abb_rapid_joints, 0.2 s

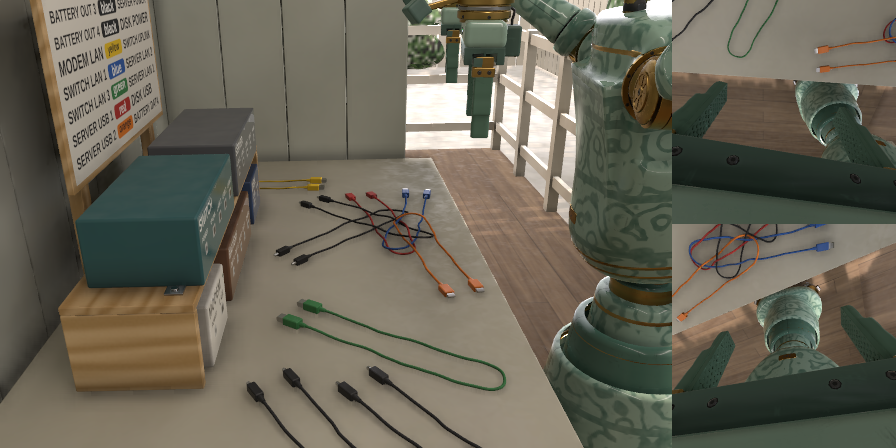R joints 136 21 -94 103 -93 112 -136, 408 -50 1121, 0 0 -100, 0 -100 0, 110. L joints 14 127 10 109 164 -108 56, 384 401 1136, 0 0 -100, 0 -100 0, 110. Torso joints 257. Base. Camera 441 1217 1324, 15 -91 -39, -99 -15 -2
T_ROB_R: MoveAbsJ [135.8,21.3,-94.1,102.8,-93.0,111.6,-135.6], vmax, fine, tool0;
T_ROB_R: g_MoveTo 110.0;
T_ROB_L: MoveAbsJ [14.2,127.4,10.2,109.3,163.8,-107.8,55.9], vmax, fine, tool0;
T_ROB_L: g_MoveTo 110.0;
Set_torso [257.3];
Set_base [0.0,0.0,0.0];

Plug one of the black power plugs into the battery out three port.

T_ROB_R: MoveAbsJ [135.8,21.2,-94.2,102.6,-93.0,111.7,-135.7], vmax, fine, tool0;
T_ROB_L: MoveAbsJ [14.1,127.4,10.2,109.3,163.8,-107.8,55.8], vmax, fine, tool0;
Set_base [11.4,13.0,0.9];
